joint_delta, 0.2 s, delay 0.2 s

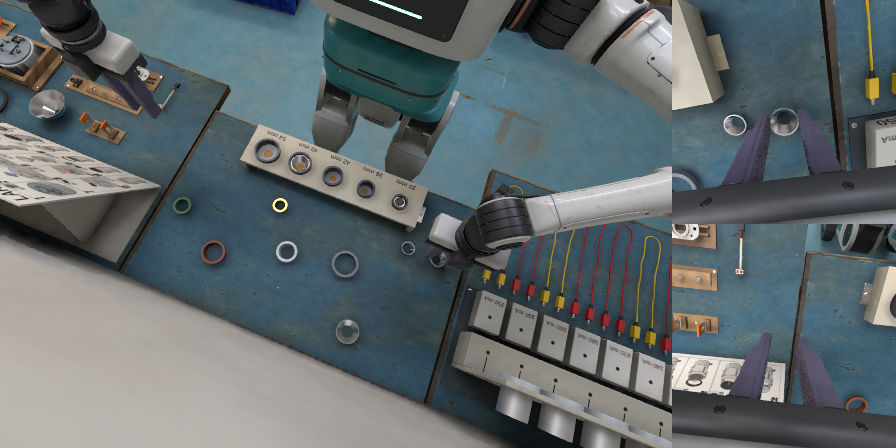R joints 111 79 -102 114 -83 96 -145, 381 -386 162, 0 0 -100, 0 100 0, 32. L joints 104 60 -120 120 -93 71 -122, 384 269 35, 1 0 -100, 1 100 0, 35. Torso joints 335. Base. Camera 600 97 720, -27 -8 -96, -41 91 4

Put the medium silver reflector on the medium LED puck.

R510500488500501498500500 L548406539546565531622494
